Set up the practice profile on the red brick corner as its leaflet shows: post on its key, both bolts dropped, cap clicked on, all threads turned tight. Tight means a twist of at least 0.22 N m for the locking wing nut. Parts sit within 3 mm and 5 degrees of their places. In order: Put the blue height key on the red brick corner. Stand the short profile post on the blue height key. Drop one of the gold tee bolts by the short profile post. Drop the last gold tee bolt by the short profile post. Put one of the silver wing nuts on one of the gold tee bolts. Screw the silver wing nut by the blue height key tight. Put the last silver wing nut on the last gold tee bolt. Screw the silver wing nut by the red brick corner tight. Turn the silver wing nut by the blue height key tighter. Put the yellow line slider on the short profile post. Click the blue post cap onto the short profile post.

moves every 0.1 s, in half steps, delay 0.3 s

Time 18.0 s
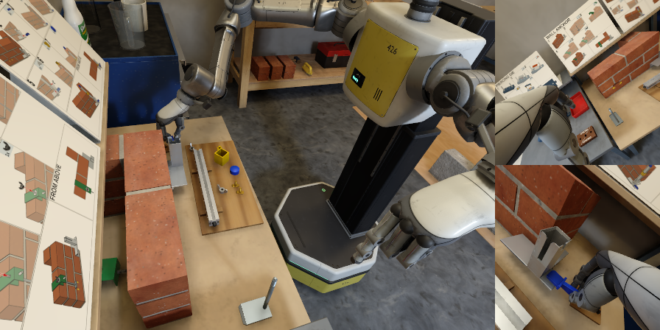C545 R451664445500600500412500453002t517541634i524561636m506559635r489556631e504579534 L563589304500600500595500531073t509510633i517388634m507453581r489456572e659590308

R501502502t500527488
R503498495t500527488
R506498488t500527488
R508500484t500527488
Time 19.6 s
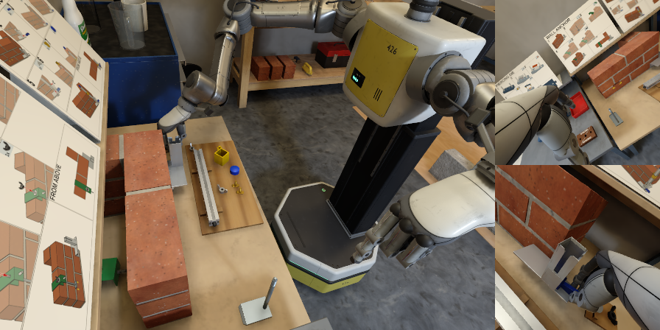C545 R454667436502600494412499452002t517541634i524561636m506558635r488555631e504583530 L563589304500600500595500531073t509510633i517388634m507453581r489456572e659590308

Rt499527488
Rt499527488
Rt499527488
Rt499527488
Rt499527488
Rt499527488
Rt498527488
Rt498527488
Rt498527488r499497499
Rt498527488
Rt498527488i499485493m500492495
Rt498527488
Rt498527488i498485494m500492496
Rt498527488
Rt498527488
Rt498527488
Rt498527488
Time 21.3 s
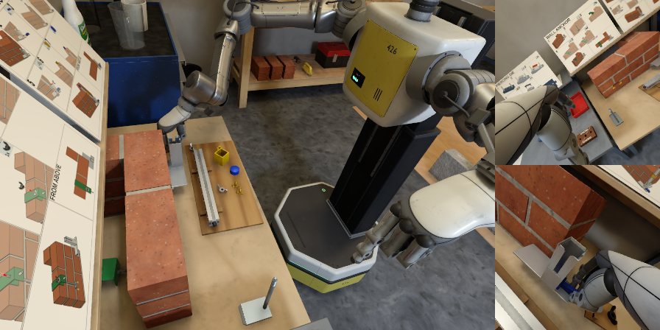C545 R454667436502600494412499453002t517541634i525561636m507559635r488555631e504583530 L563589304500600500595500531073t509510633i517388634m507453581r489456572e659590308

Rt498527488
Rt498527488
R501498502500500500500t498527488
Rt498527488
Rt498527488
Rt498527488
R501498502t498527488
Rt497527488
Rt497527488r501497499
Rt497527488
Rt497523491i498487495m499493497 Lt500497501i499505501
Rt499510497i499494498m500497499r500499499 Lt501494501i499509501
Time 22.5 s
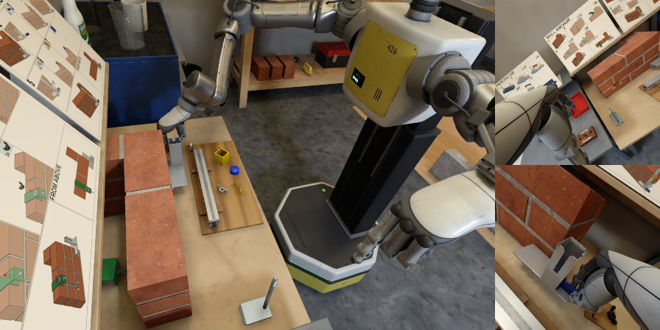C545 R454667436502600495412499453002t517541634i525561636m507559635r489555631e504583530 L563589304500600500595500531073t509510633i517388634m507453581r489456572e659590308

Rt500499500i499500500m501500500r499500500 Lt502491501i500511501
Ri500501500m500501500r499501500 Lt501490500i500510500
Ri500501500 Lt501491500i500510500
Rt500500499i500501500m500501500r500502500 Lt501491500i500510500
Rt500499500i500502500m500503500r500503500 Lt501491500i500510500
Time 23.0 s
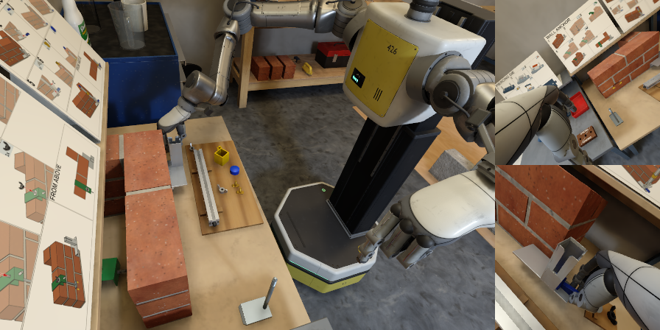C545 R454667436502600494412499453005t517539635i525562636m507559635r488556631e504583530 L563589304500600500595500531059t510502634i516399636m507453581r489456572e659590308

Rt499494499i500506499m500507499r500507500 Lt501491500i500510500
Rt499491500i500509500m500509500r500511500 Lt501491500i500510500
Rt498490500i500510500m500510500r501515500 Lt501491500i500511500
Rt498490500i500510500m500510500r501509500 Lt501492500i500511500
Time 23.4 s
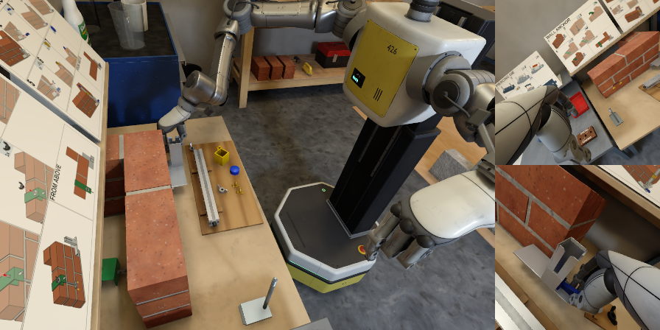C545 R454667436502600494412499452009t516538634i525565636m507562635r488558631e504583530 L563589304500600500595500531041t512490634i516412635m507453581r489456572e659590308

Rt499493500m500508500r501510500 Lt501493500i500506500
Ri500502500r500506500 Lt501492500i500505500
Lt502491500i500504500
Lt500495499i500507499m500500499
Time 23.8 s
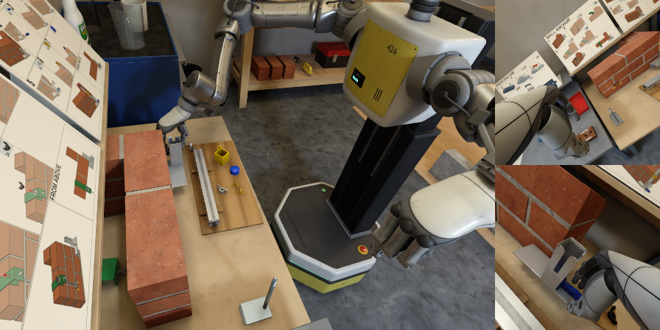C545 R454667436502600494412499452034t515526634i525577635m507575635r489573631e504583530 L563589304500600500595500531024t514480634i516426636m507453580r489456572e659590308

Lt500499500i500502500m500500499
Lt500498500m500499500
Lt500495499i500505499m500499500
Lt501497500i500499500m500500501
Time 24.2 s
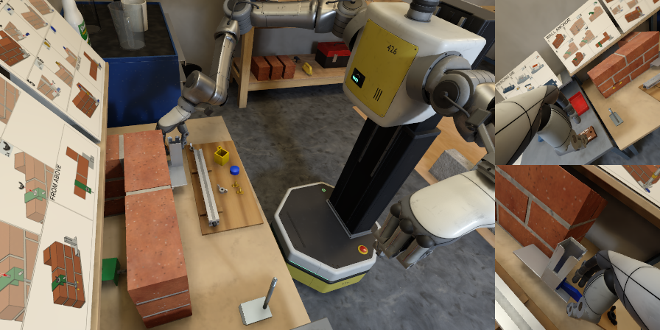C545 R454667436502600494412499452038t514524634i525578635m507578635r489579631e504583530 L563589304500600500595500531012t515471634i517432635m507453580r489456572e659590308

hold
R502496503
R504476505
R506452511
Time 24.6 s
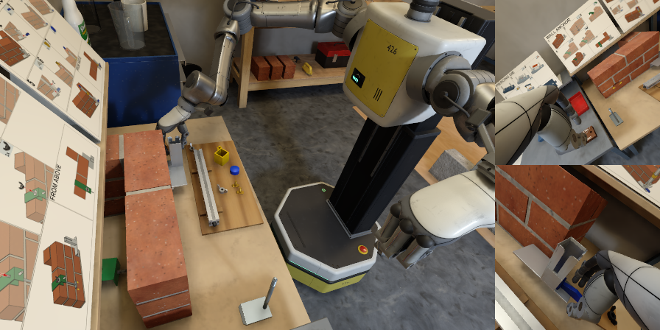C545 R454667436502600494412499452038t514524634i525578635m507578635r489579631e504583530 L563589304500600500595500531010t515468634i517432635m507453581r489456572e659590308

R511440534500502500500
R519444564500506500500
R532460589502512499500e522460574 Le497500500
R545474600504516499500
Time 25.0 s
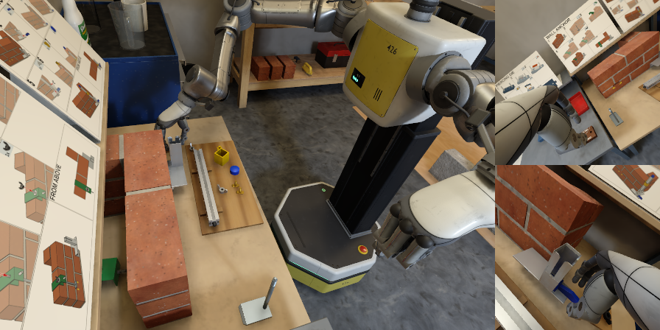C545 R455659439502600494412499453038t514524634i525578635m507578635r489579631e504578534 L563589304500600500595500531010t515468634i517431636m507453581r489456572e659590308

R557500547506518501500
R567526473507520499500
R567542414507518499500e469544408
R560542398506516501500e469548389
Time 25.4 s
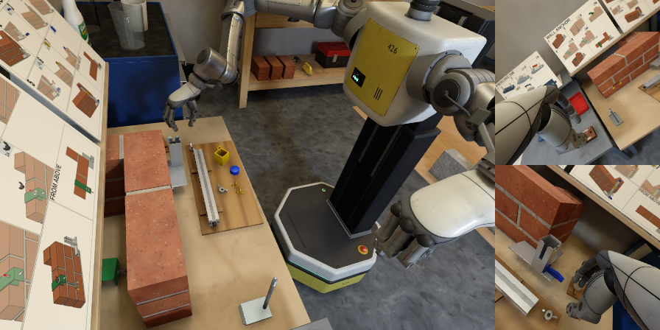C545 R463654454500600496407499462038t514524634i525578635m507578635r489579631e508573548 L563589304500600500595500531010t515468634i517431636m507453581r489456572e659590308

R540528425503510500500e480534416
hold
R506500501500502500500
hold
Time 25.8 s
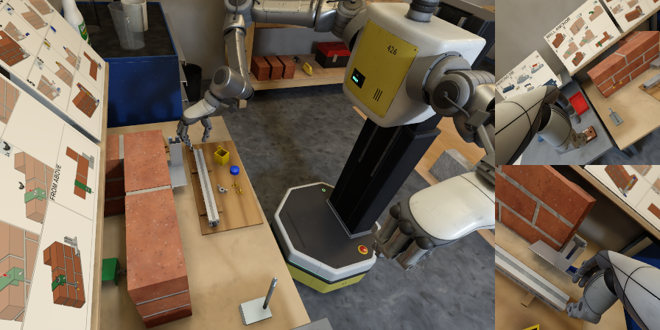C545 R475661437500600500404500473038t514524634i525578635m507578635r489579631e503582530 L563589303500600500595500531010t515468634i517431636m507453581r489456572e659590308

hold
hold
hold
R500528500
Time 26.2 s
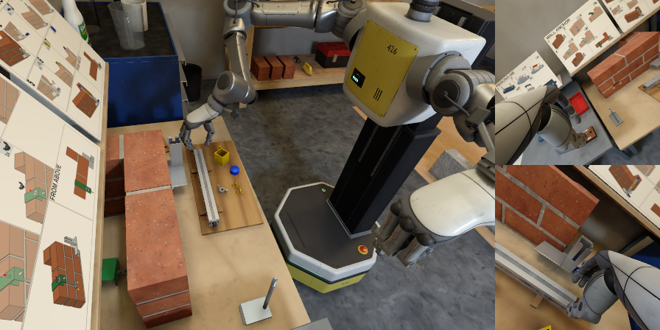C545 R475662437500600500404500473038t514524634i525578635m507578635r489579631e503582530 L563589304500600500595500531010t515468634i517431636m507453581r489456572e659590308

R500556500
R500566500
R500550500501498502500
R503528500
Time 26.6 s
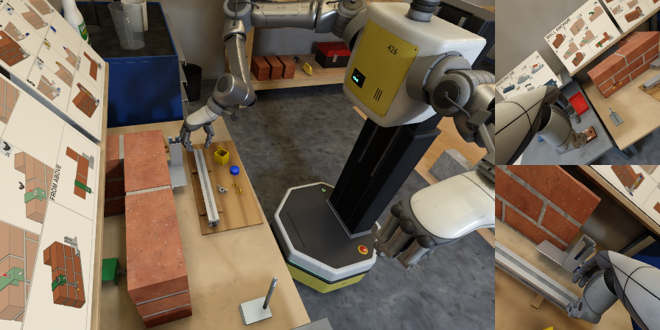C545 R475667437500600500404500473038t514524634i525578635m507578635r489579631e504586528 L563589304500600500595500531010t515468634i517431636m507453581r489456572e659590308

hold
hold
hold
R500500503t500503500i500498500m499498500r500498500
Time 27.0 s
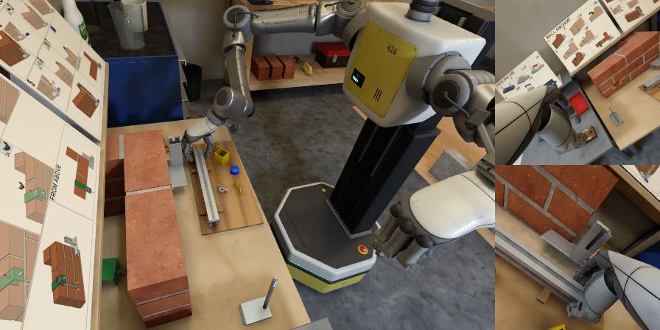C545 R475674436500600501404500472038t514524634i525578635m507578635r489579631e504591527 L563589304500600500595500531010t515468634i517431636m507453581r489456572e659590308

Rt501506500i500495500m499495500r500495500
Ri500495500m500495500r500495500
Rt501504500i500495500m500495500r500495500
Rt500499500i500495500m500495500r500495500
Rt500499500i499498500m500498500r500495500
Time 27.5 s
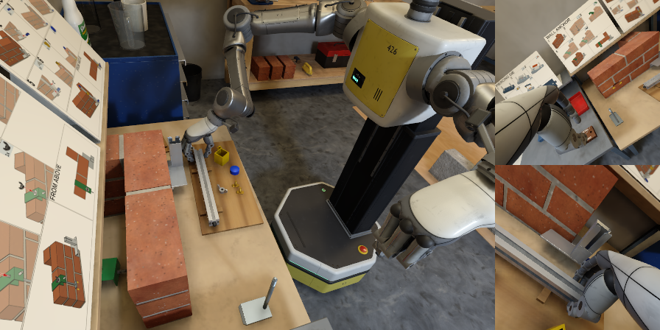C545 R475675437500600501404500473033t515526634i525575635m506576635r489576631e504591527 L563589304500600500595500531010t515468634i517431636m507453581r489456572e659590308

Rt501512497i499495498m500498499r500498499
Rt503525492i498489496m500496497r500497499
Rt503531489i498485495m500493497r500495498
Rt503528490i498485495
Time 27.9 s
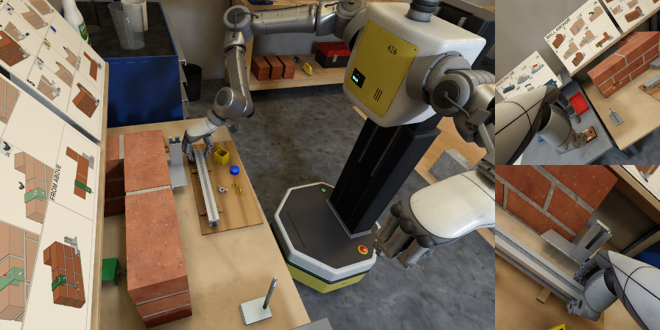C545 R475674437500600500404500472026t515527634i525570635m506570635r489570632e504591527 L563589304500600500595500531010t515468634i517431636m507453581r489456572e659590308

Rt502528490i499484495m500492498r500494498
Rt502528490
R502496503t502527490i499486495e498494494
R511496504t502525492i498487496m499494498r500495499e499494498
R518496506t501523493i498488496m499495498e501500504
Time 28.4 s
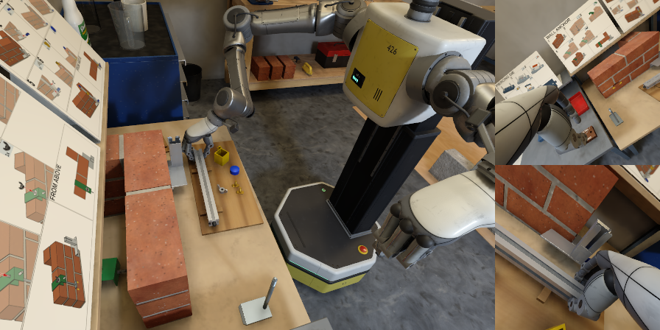C545 R475675437500600500404500472021t515531633i525568635m507569635r488571631e504592527 L563589304500600500595500531010t515468634i517431636m507453581r489456572e659590308

R525498509t501521493i498489496r500496499e502502509
R525498509t501520494e501500504
R525498509t500519494m500496498
R522496508t500519494
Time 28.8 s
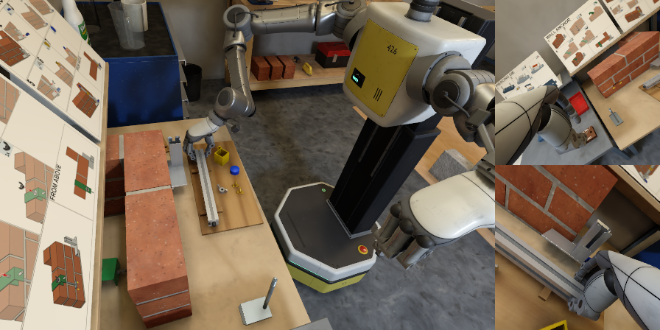C545 R477674437499600500404500472021t515531634i524569635m506569635r488570631e504591528 L563589304500600500595500531010t515468634i517431636m507453581r489456572e659590308

R516496508t500520493m500495498
R508496504499500498500t500521493i500486496
Rt500522493r501496499
Rt500523493i499485496m500494498
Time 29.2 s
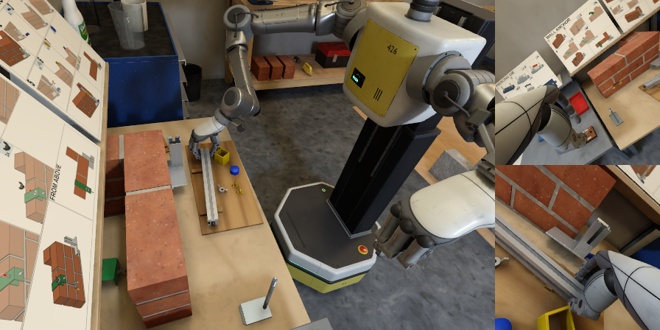C545 R481675439499600500404499473022t515532633i524570635m506569634r488569631e505591529 L563589304500600500595500531010t515468634i517431636m507453581r489456572e659590308

Rt500517495i499489497m500495499r500497499
Rt500506499i499496499m500498500r500499500
Rt500500499i500501500m500501500r499500500
Rt500500499r500501500
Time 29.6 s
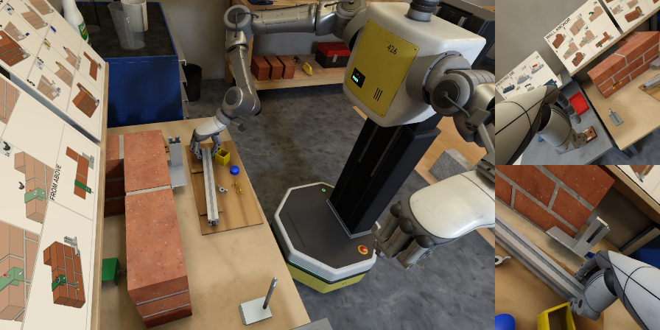C545 R482675439500600500404500474021t516532634i525570635m506569635r489569631e505592530 L563589304500600500595500531010t515468634i517431636m507453581r489456572e659590308

Rt500500499i500501500m500501500r500501500
Rm500501500r500502500
Rt500498500i500503499m500503499r500503500
R501498502t499495500i500506499m500506499r500507500
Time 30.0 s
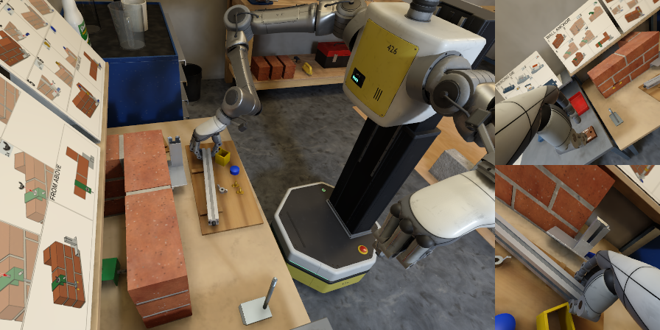C545 R482674439500600500404500473027t515529633i525572636m506571635r488571631e505592530 L563589304500600500595500531010t515468634i517431636m507453581r489456572e659590308

Rt499494501i500506500m500506500
Ri500503501r500504500
Rr500502500
hold
R501496502m501500501
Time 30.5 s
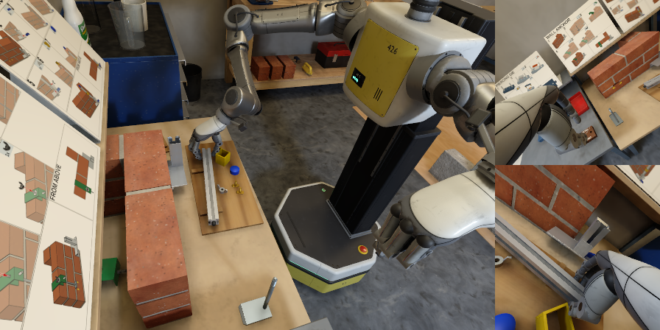C545 R482674439500600500404500473038t514524634i525578635m506577634r488577631e505591530 L563589304500600500595500531010t515468634i517431636m507453581r489456572e659590308

R503476500
R503454495501498502500
R508440471t500501500e489464476
R514440446e485464448
R520450421e485476423
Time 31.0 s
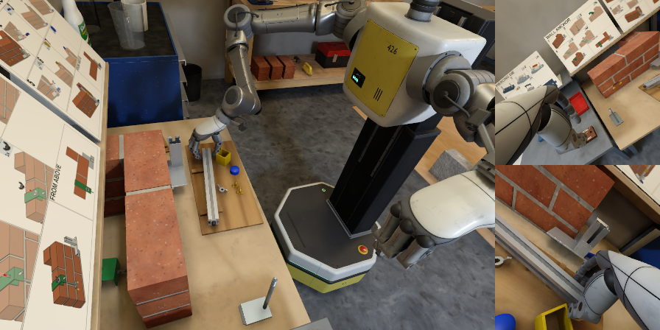C545 R482671438500600500404500473039t514522634i525578636m507578636r488579631e504589530 L563589304500600500595500531010t515468634i517431636m507453581r489456572e659590308

R523466409e489492412
R525490402e495508400
R524508407499500498500e502518405
R517510441
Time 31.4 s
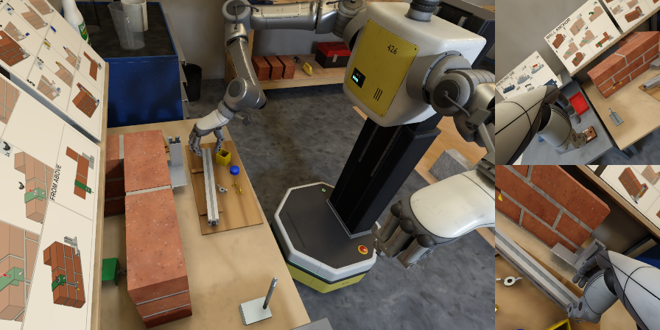C545 R485661426500600501404500472038t514523634i525578636m507578636r488579631e502584517 L563589304500600500595500531010t515468634i517431636m507453581r489456572e659590308

hold
R501498502
hold
hold
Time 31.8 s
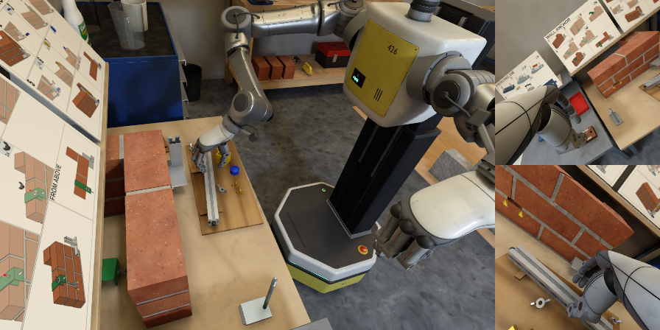C545 R489662411501600501404501472038t514523634i525578636m507578636r488579631e502586504 L563589304500600500595500531010t515468634i517431636m507453581r489456572e659590308

hold
R493528501498514501500
R484556502498524501500
R487566503500520500500
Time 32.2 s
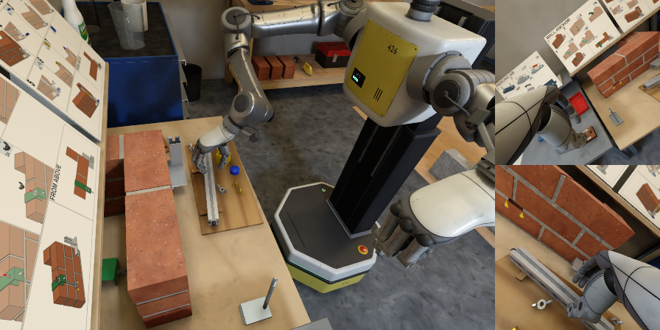C545 R489662411500600500404501472038t514523634i525578636m507578636r488579631e503586504 L563589304500600500595500531010t515468634i517431636m507453581r489456572e659590308

R494552502e509534483
R501528502500502503500
hold
hold
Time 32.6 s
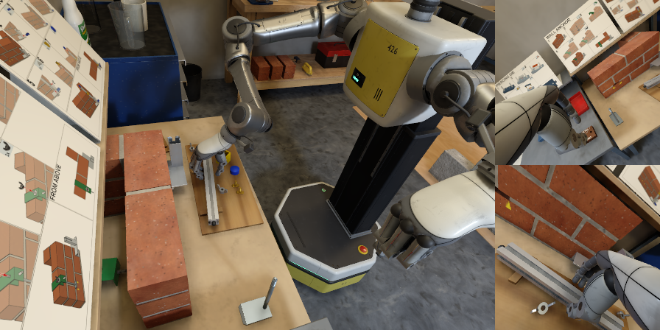C545 R487671411501600500401501483038t514523634i525578636m507578636r488579631e504594501 L563589304500600500595500531010t515468634i517431636m507453581r489456572e659590308

R501498502
Rt500502500i500498500m500498500r500498500
Rt501505500i500494500m500494500r500495500
Rt501505500
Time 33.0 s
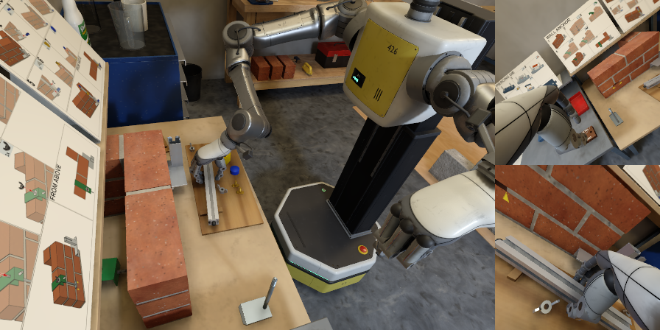C545 R487674411499600500401499484038t514523634i525578636m507578636r488579631e505596500 L563589304500600500595500531010t515468634i517431636m507453581r489456572e659590308

Rt501505500i500494500m500494500r500495500
Rt501504500i500494500m500494500r500495500
Rt500499500i500494500m500494500r500495500
Rt500505499i500496499m500498499r500499500
Rt502519495i499491497m499496498r500498499
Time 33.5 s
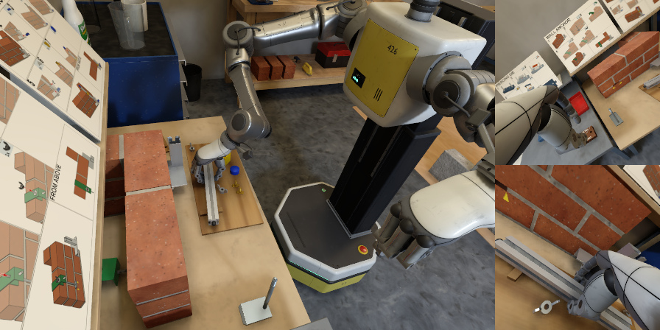C545 R487674410499600500401499484026t515529634i525571636m507571636r488573631e505596500 L563589304500600500595500531010t515468634i517431636m507453581r489456572e659590308

Rt504532489i498486494m499493496r500496499
Rt504533487i498484494m499492496
R501492502t503533487i498483494m500490496r500495499
R500470503t503531488r500494498
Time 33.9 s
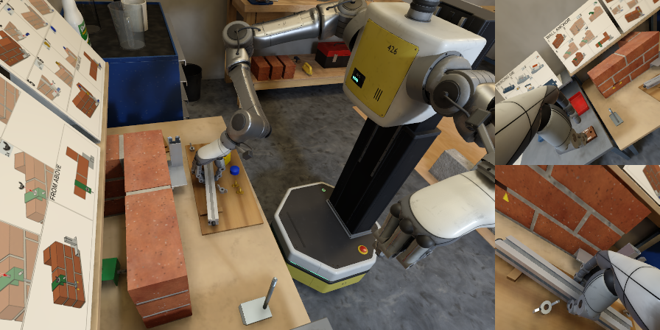C545 R487675410499600500401499484023t515529634i525568636m507569636r488571631e505596500 L563589304500600500595500531010t515468634i517431636m507453581r489456572e659590308

R501442504496500498500t503531488
R504416518481498495500t503531488i498482493e488462553
R505402532464498493500t503531488i498481493e490464601
R504396550446496489500t503531488e502478646
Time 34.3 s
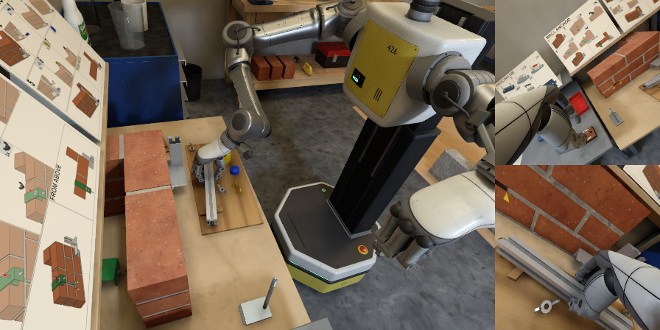C545 R486672411499600500401499484021t515532634i524569636m507569635r488570631e504593501 L563589304500600500595500531010t515468634i517431636m507453581r489456572e659590308

R504398558435494485500t503531488e520496665
R501404560431494483500t503531488e538512668
R495404555428494483500t503531488e551522653
R483408549428494483500t502531488e558528632
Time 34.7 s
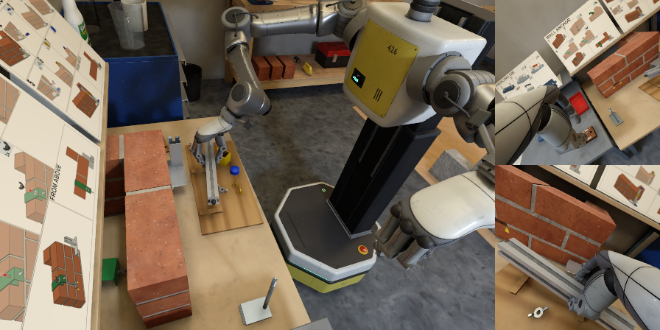C545 R487653416506596473402501482021t515531634i524569635m507569635r488570631e504589528 L563589304500600501595500530010t515468634i517431636m507453581r489456572e659590308

R472410545426494484500t502531488e561536610
R460414539428494485500t502531488
R449418535428496485500t502531488
R442418530428496483500t502531488
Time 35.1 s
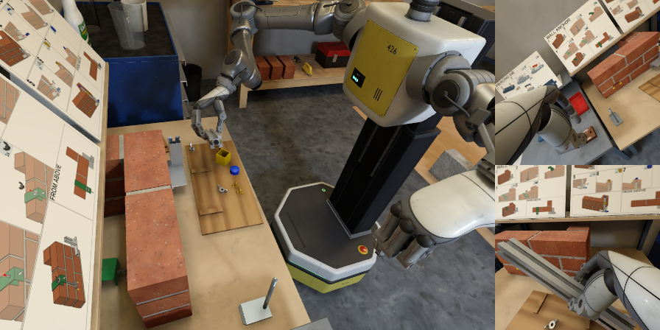C545 R486634424519571432403503476021t515531634i524569635m507569635r488570631e514594555 L563589304500600501595500531010t515468634i517431636m507453581r489456572e659590308

R437422526429496484500t502531488
R433434515439496487500t502531488
R430454499453498491500t502531488
R432476477472500494500t502531488
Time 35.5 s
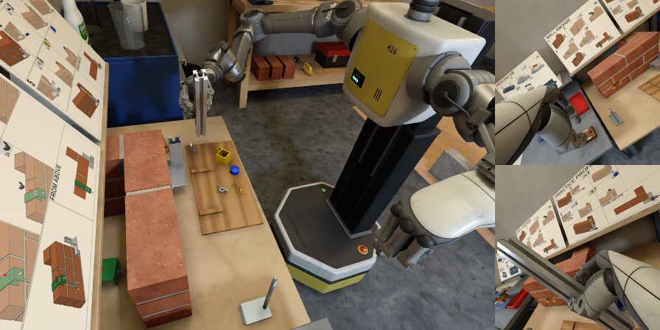C545 R475615429529528408404502471021t515531634i524568635m507569635r488570631e523607562 L563589304500600500595500531010t515468634i517431636m507453581r489456572e659590308

R439494467t502531488
R463498476t502531488i499482494m500491497
Rt501531488
Rt501531488
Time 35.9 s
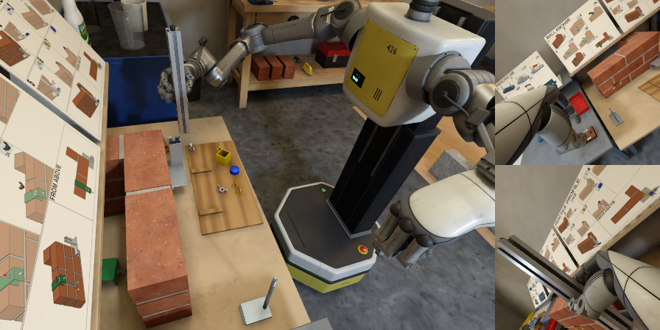C545 R461607427532500405405500468021t515531634i524568635m507569635r488570631e519612553 L563589304500600500595500531010t515468634i517431636m507453581r489456572e659590308

R504496502t501531488
R503500500t501531488
R504510499497506502500t501531488
R507520499495510504500t501531488
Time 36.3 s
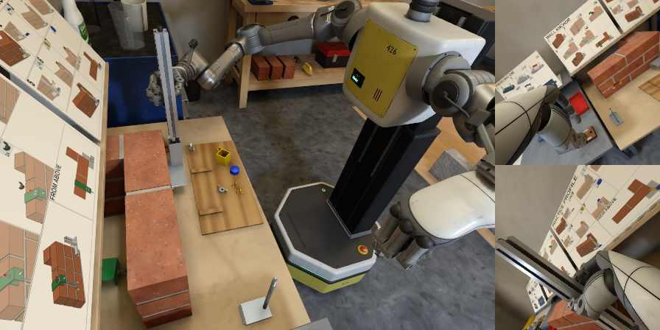C545 R458607425531500405405500469021t515531634i525568635m507569635r488570631e518611551 L563589304500600500595500531010t515468634i517431636m507453581r489456572e659590308

R506516501497508502500t501531488
R504504502498504501500t501531488r501494498
R502506503t501531488
R502516503t501531488
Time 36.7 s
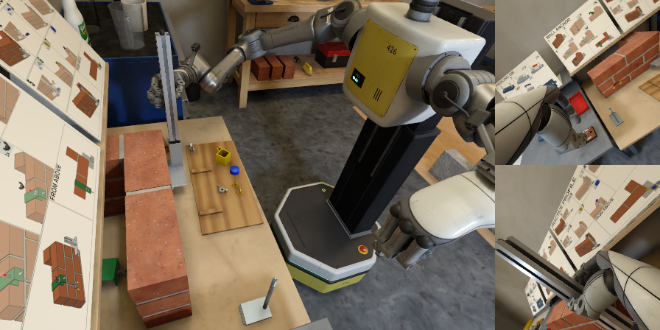C545 R458610424527499404404499473021t515531634i525568635m507569635r488570631e522620549 L563589304500600500595500531010t515468634i517431636m507453581r489456572e659590308

R501522502t501531488
R501528502t501531488
R501540502t501531488
R502550503t501531488
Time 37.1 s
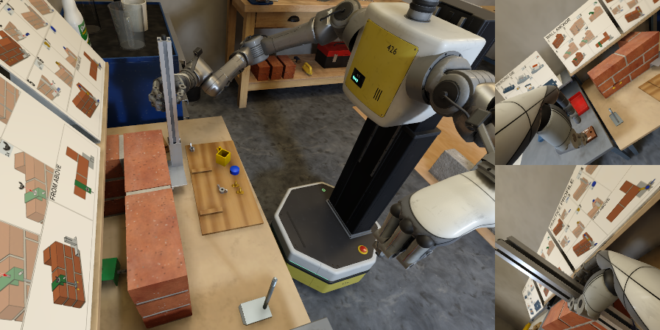C545 R458612424526499403403498474021t515531634i525568635m507569635r489570631e523622549 L563589304500600500595500531010t515468634i517431636m507453581r489456572e659590308

R502560503t501531488
R501558502t501531488
R501550502t501531488
R501540502t501531488i497482493
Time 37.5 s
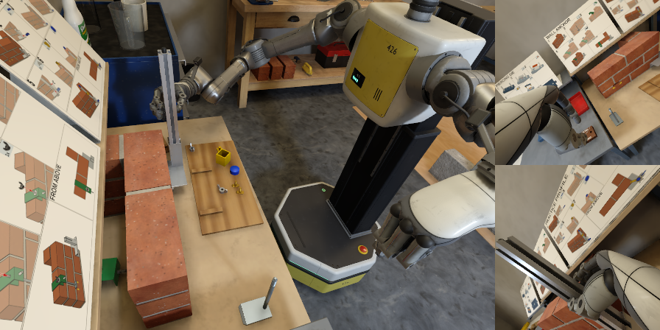C545 R458622424526499403403498474021t515531634i525568636m507569635r489570631e525627547 L563589304500600500595500531010t515468634i517431636m507453581r489456572e659590308

R502530503t501531488
R503522500t501531488
R503510500t501531488
Rt501531488
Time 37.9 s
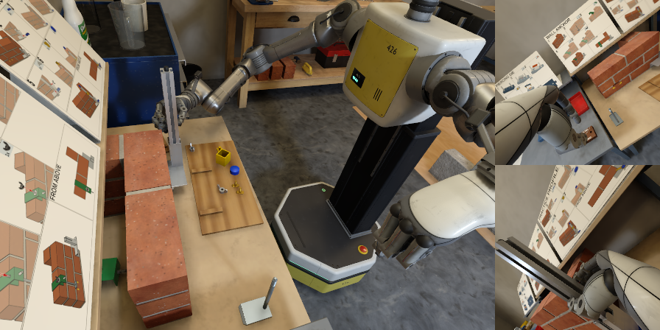C545 R458633424526499403403498474021t515531634i525568635m507569635r489570631e527631545 L563589304500600500595500531010t515468634i517431636m507453581r489456572e659590308

Rt501531488
R501502502t501531488
R501498502t501531488
Rt501531488
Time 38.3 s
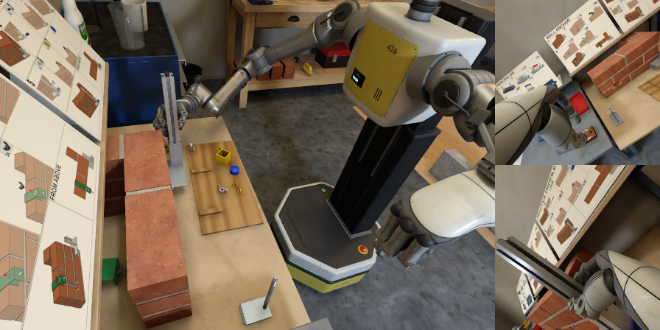C545 R458634424526499403403498474021t515531634i524568635m507569635r489570631e527631544 L563589304500600500595500531010t515468634i517431636m507453581r489456572e659590308

R501498502t501531488
Rt501531488
Rt501527491i498485495m499493498r500495499 L501498504500502500500
Rt500511497i499494498m500497499r500498499 L485514530498522504500
Rt500499500i501500500m501500500r500500499 L464536564496550508500
R501500502i501500500m500501500r500501500 L450550585494568512500
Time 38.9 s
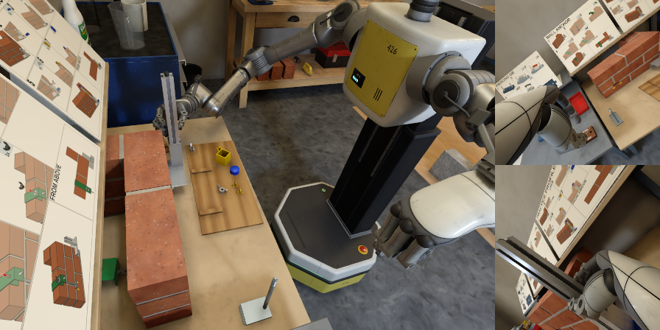C545 R458634424526499403403498474021t515531634i524568635m507569635r489570631e527631544 L563589304500600500595500530010t515468634i517431636m507453581r489456572e659590308

Ri500501500m500501500 L448554589494572512500
Rt500500499m500501500r500501500 L451556589497572512500
Rt500499500i499502500m500502500r500502500 L453560590497572512500
Rt499495500i500506500m500506500r500506500 L458562589495572514500e449558512
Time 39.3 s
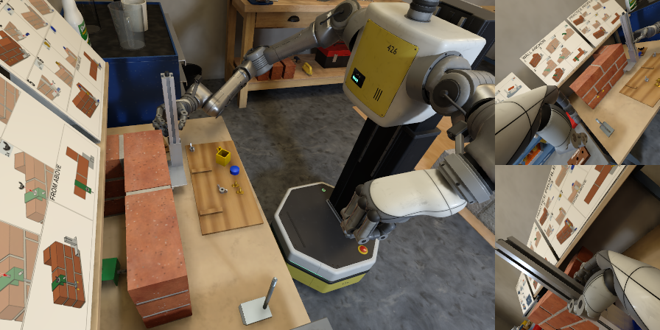C545 R458635424526499403403498474025t515529634i525570636m507570635r489572631e527631544 L554598318494600498599506490010t515468634i517430636m507453581r489456572e654598308

R501498504t499491500i500510499m499509499r500509500 L461564589495572514500e441560516
R494500525t498491500i500510500m499510500r500509500 L463566590497572512500
R488500553t499495500i500506500 L465570588497574512500
R485482568512504499500 L467570587497572512500
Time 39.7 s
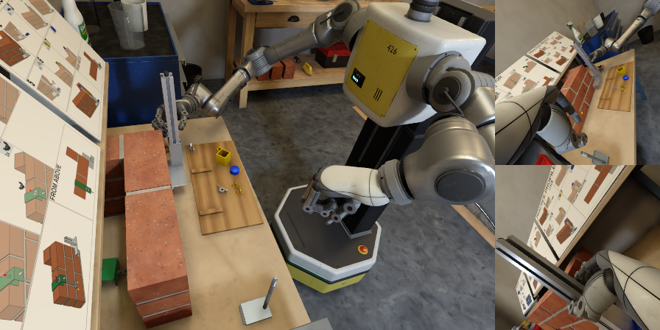C545 R458635424526499403403498474036t514524634i525577635m507576635r489578631e527631544 L544611335485599499581512443010t515468634i517430636m507453581r489456572e645608310

R489454567529510498500 L468570589494572512500
R497422551548518496500 L468570586494572512500
R504400535562522495500 L468570586494572512500
R508388527569524494500 L467570584496572511500e408542541
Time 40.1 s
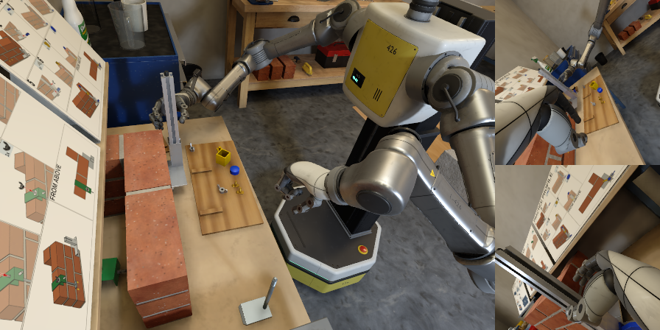C545 R455632435523507403403501477047t513519634i525583636m506583635r489583631e527623555 L536625353478597505541514410010t515468634i517430636m507453581r489456572e631618314

R507388525572526495500 L467570581496570511500
R507392525572528495500 L466568583496570511500
R507390522573526493500 L466568583494570512500
R509390521575526492500e470330432 L467568584494572512500
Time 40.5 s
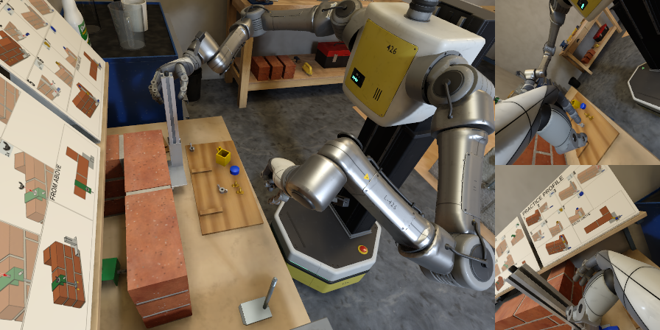C545 R454613442507549413401510498047t513519634i525583636m506583635r489583631e518587565 L528640370475596514491512401010t515468634i517430636m507453581r489456572e614625321

R509394518572524492500e472352413 L467568584494572512500e404506560
R507424512553516494500 L466568583495570514500e403490555
R505464503 L466566580494568512500e407480553
L476544557495548509500e432482540
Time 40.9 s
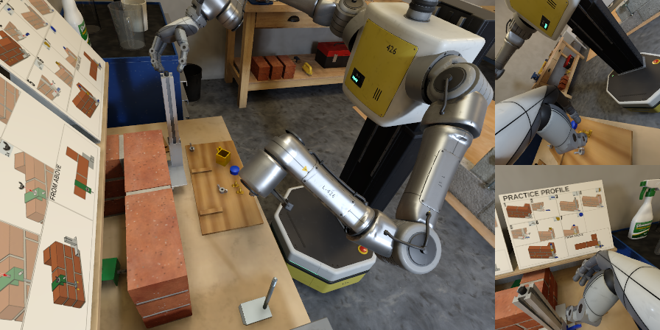C545 R455593448495584446403509522047t513519634i525583636m506583635r489583631e513553555 L521655388477595523443507418010t515468634i517430636m507453581r489456572e594629332

R500498500503500500500 L491516527e469490519
Le494496502
hold
L503498498
